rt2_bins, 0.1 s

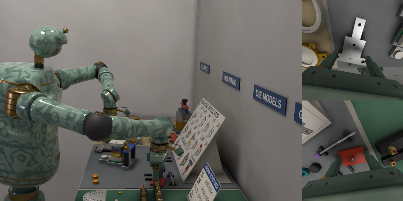R 570 -199 865, -1 0 -100, -30 -95 0, 67. L 365 197 911, 0 -1 -100, -26 -97 1, 81. Base. Camera 441 -1476 1426, 7 98 -19, 100 -7 3

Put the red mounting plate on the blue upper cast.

0 128 129 134 128 128 128 122 128 128 128 128 128 128 68 128 128 128
